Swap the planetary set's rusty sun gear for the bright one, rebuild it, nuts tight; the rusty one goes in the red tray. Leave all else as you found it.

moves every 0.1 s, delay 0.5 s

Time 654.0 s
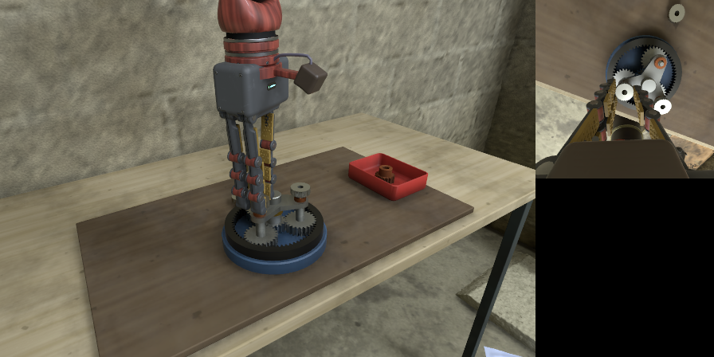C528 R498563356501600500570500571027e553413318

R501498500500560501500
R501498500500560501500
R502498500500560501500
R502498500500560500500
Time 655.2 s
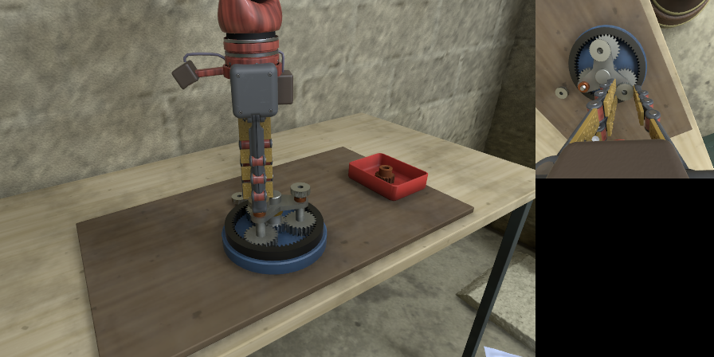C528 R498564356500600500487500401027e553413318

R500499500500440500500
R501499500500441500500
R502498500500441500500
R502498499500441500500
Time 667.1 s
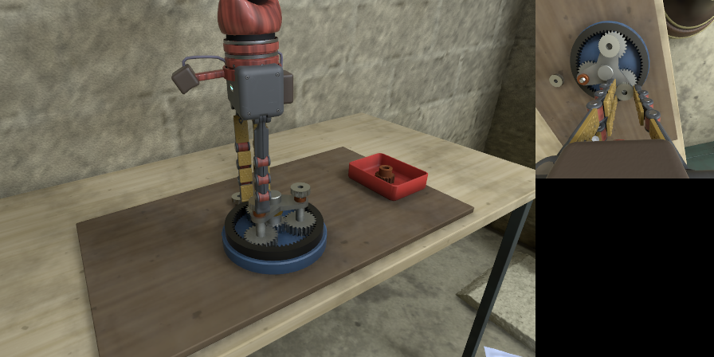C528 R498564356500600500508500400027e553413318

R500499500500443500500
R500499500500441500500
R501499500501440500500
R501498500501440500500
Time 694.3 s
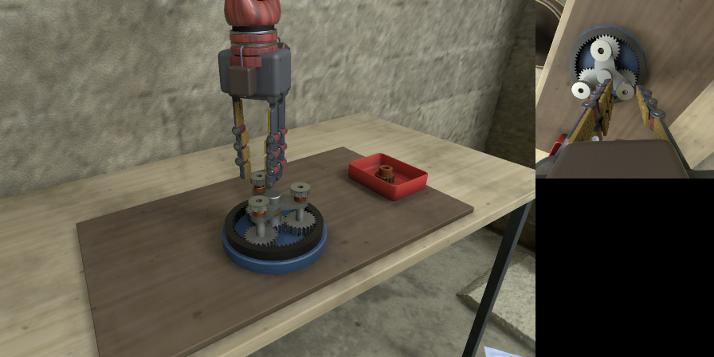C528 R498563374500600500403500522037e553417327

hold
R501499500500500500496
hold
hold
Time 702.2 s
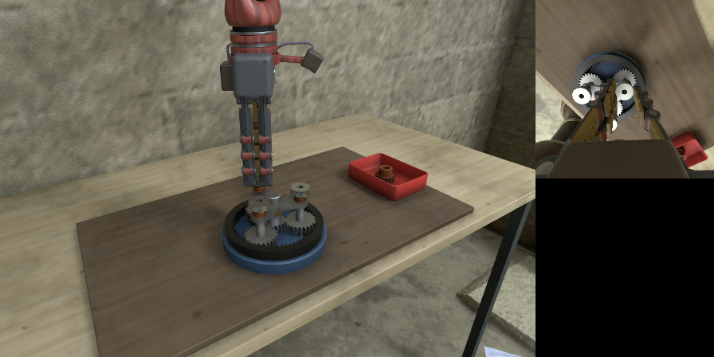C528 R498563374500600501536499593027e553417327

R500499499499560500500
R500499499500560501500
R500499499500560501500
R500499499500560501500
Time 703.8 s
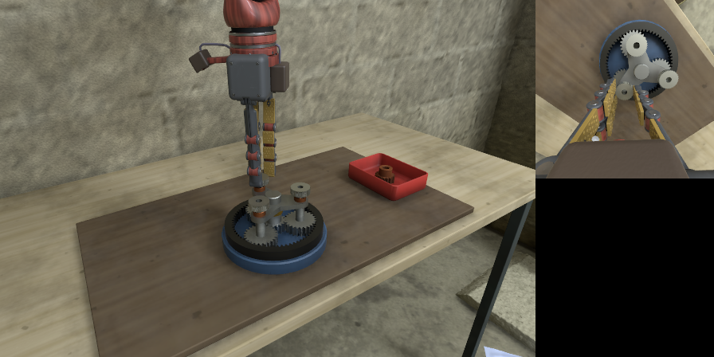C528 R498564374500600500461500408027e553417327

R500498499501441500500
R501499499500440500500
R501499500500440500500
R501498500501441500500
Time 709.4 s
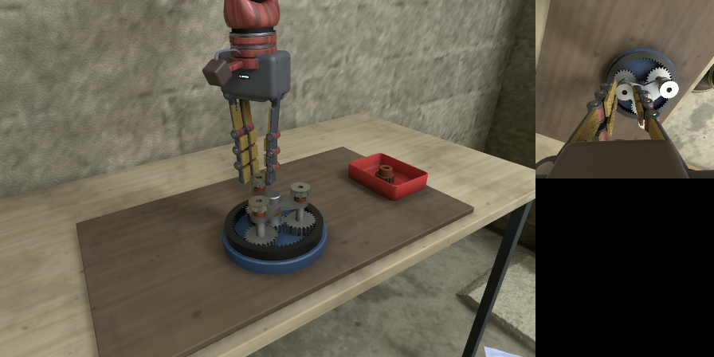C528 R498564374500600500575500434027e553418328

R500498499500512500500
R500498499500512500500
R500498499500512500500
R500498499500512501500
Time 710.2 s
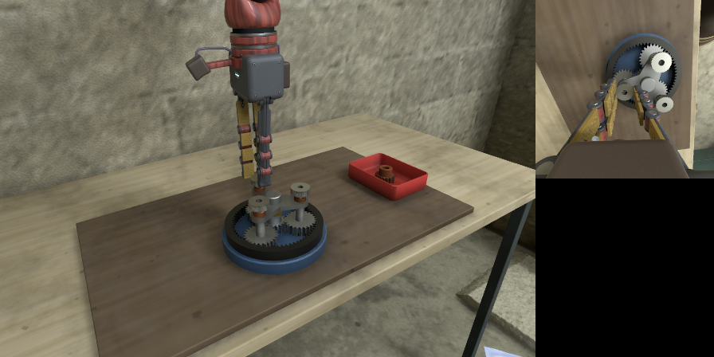C528 R498564374500600500532500405027e553417327

R500498499500505501500
R501498500500505501500
R501498500500505500500
R501498499501504500500
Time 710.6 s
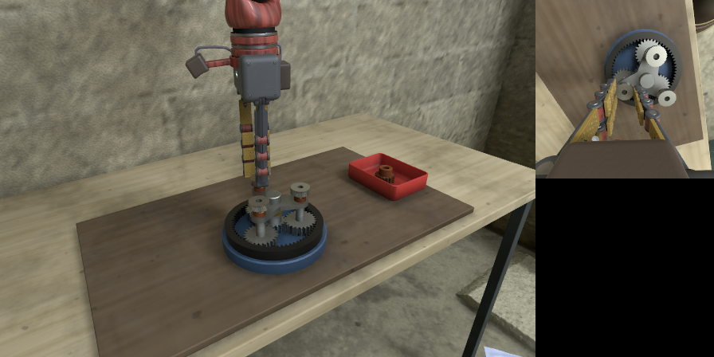C528 R498564374500600500520500402027e553417327

R500498499501504500500
R500498499500505500500
R501498500500505500500
R501498500500505500500
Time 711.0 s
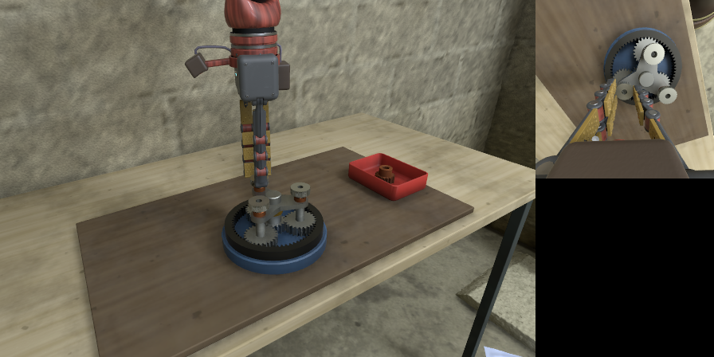C528 R498564374500600500514500401027e553417328

R501498500500505501500
R501498499500508501500
R501498499500511500500
R501498499500512500500
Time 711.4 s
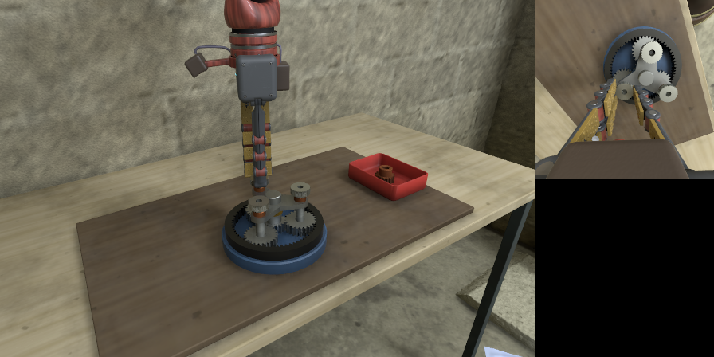C528 R498564374500600500509500400027e553417327

R501498499500500500500
hold
hold
hold
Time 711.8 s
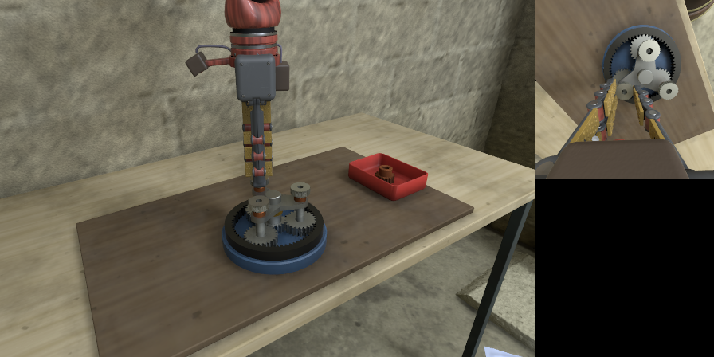C528 R498564374499600500501500400027e553417327

hold
R501498499500499500515
hold
hold
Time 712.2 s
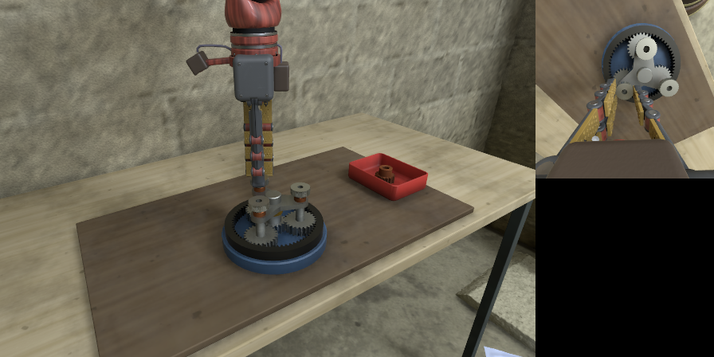C528 R498564374499600500498500400027e553417327

hold
hold
hold
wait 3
R501490499
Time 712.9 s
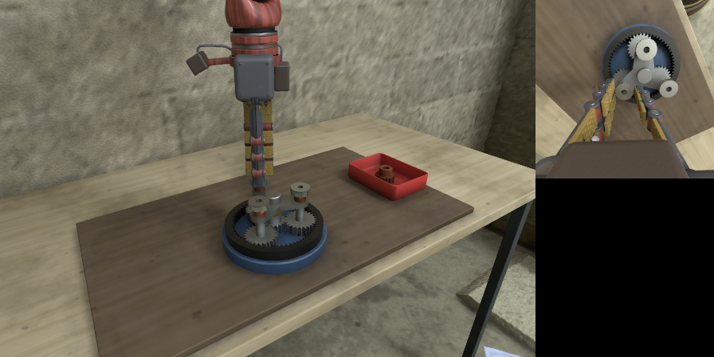C528 R498564374500600500499500400039e553417327

R502481499500500500540
R505468498501500500540
R509460495500500499540
R512455493500500500540
R514456492500500500540
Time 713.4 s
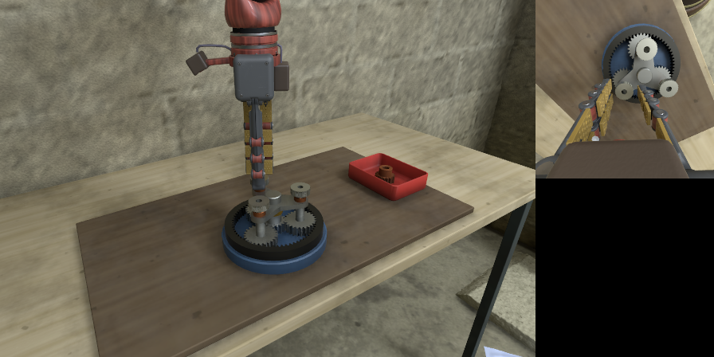C528 R498563374500600500499500400042e553417327

R514466492500500500540
R510476494499500499540
R505489496499500499540
R501495499499500499540
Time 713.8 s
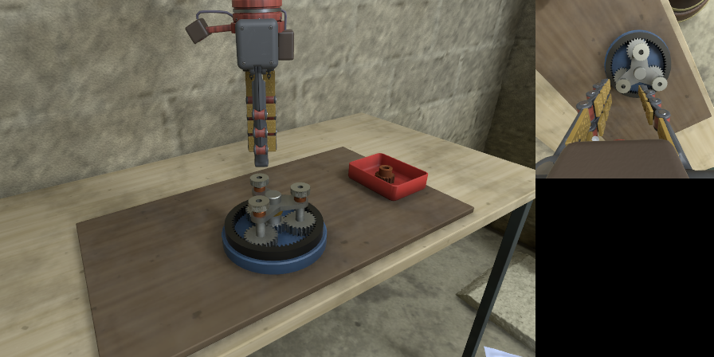C528 R501547372499600501499501400058e560408322

R501499500500500500540
R501498500500500500535
R502498499
hold
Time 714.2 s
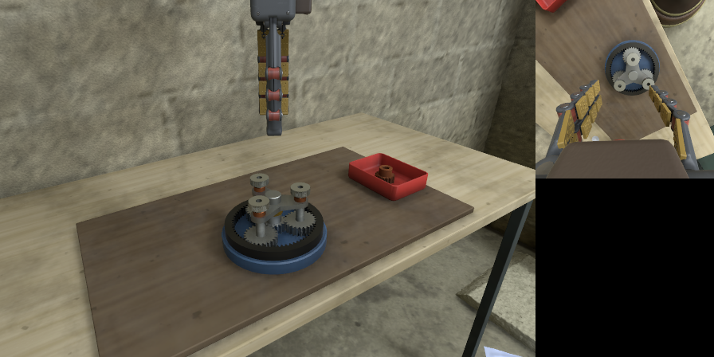C528 R504539370500600501499501400093e566402317

hold
hold
hold
hold
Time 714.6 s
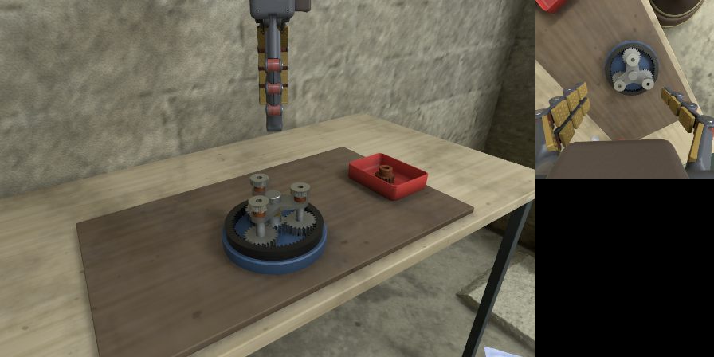C528 R504539370500600500499500400123e566402317

hold
hold
hold
hold
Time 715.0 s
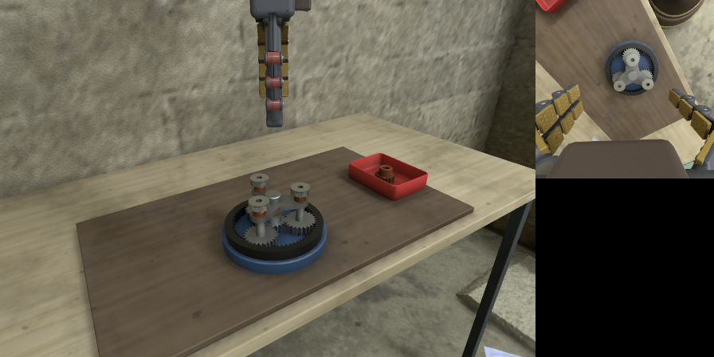C528 R504539370500600500499500400132e566402317

hold
hold
hold
hold
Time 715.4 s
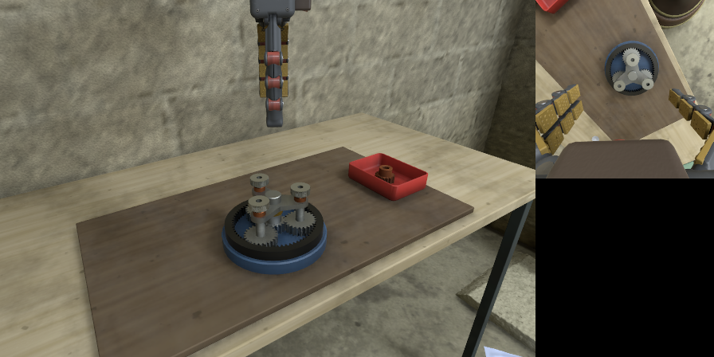C528 R504539370500600500499500400132e566402317

hold
hold
hold
hold
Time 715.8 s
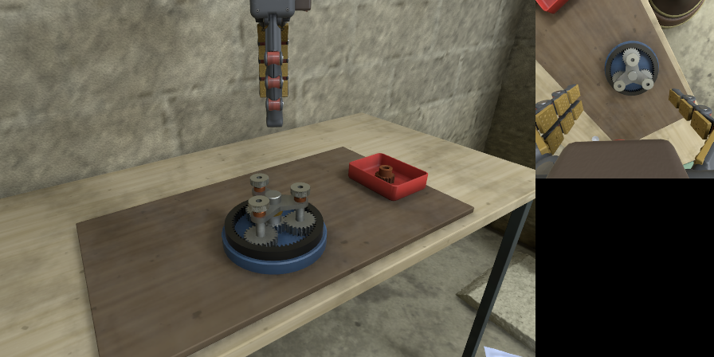C528 R504539370500600500499500400132e566402317

done
